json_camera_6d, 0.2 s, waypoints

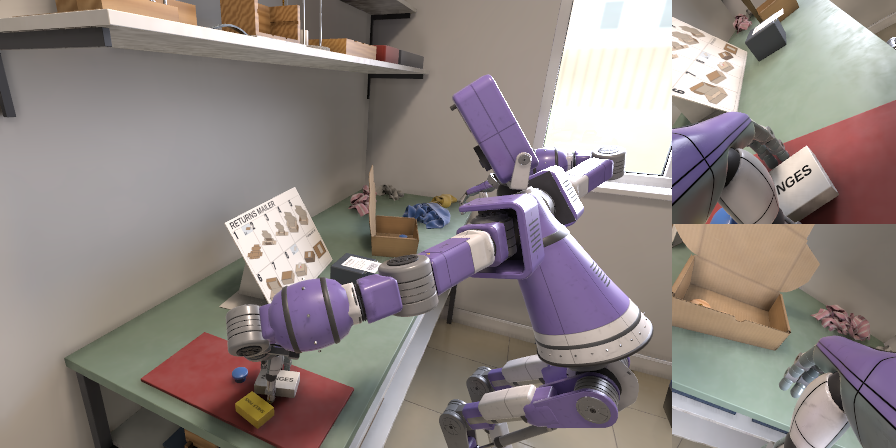R 539 -43 1511, -3 94 33, -80 -22 56, 59, tips 15 10 124, 21 84 125, 4 84 125, -12 84 122. L -123 329 807, -2 94 34, -15 33 -93, 70, tips 15 -4 125, 24 -89 125, 6 -89 125, -10 -40 66. Base. Camera 1410, 2 -94 -34
{"right": {"position": [0.539, -0.043, 1.511], "rotation": [-0.599, 0.249, -0.761, -0.800, -0.222, 0.557], "gripper": 0.059, "thumb": [0.015, 0.010, 0.124], "index": [0.021, 0.084, 0.125], "middle": [0.004, 0.084, 0.125], "ring": [-0.012, 0.084, 0.122]}, "left": {"position": [-0.123, 0.329, 0.807], "rotation": [0.988, 0.075, -0.136, -0.153, 0.332, -0.931], "gripper": 0.070, "thumb": [0.015, -0.004, 0.125], "index": [0.024, -0.089, 0.125], "middle": [0.006, -0.089, 0.125], "ring": [-0.010, -0.040, 0.066]}, "base": [0.000, 0.000, 0.000]}

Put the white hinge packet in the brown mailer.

{"right": {"position": [0.539, -0.043, 1.511], "rotation": [-0.599, 0.249, -0.761, -0.800, -0.222, 0.557], "gripper": 0.060, "thumb": [0.015, 0.009, 0.124], "index": [0.021, 0.084, 0.125], "middle": [0.004, 0.084, 0.126], "ring": [-0.012, 0.084, 0.122]}, "left": {"position": [-0.123, 0.328, 0.806], "rotation": [0.988, 0.076, -0.135, -0.152, 0.331, -0.931], "gripper": 0.070, "thumb": [0.015, -0.004, 0.125], "index": [0.024, -0.088, 0.125], "middle": [0.006, -0.088, 0.125], "ring": [-0.010, -0.040, 0.065]}, "base": [0.000, 0.000, 0.000]}
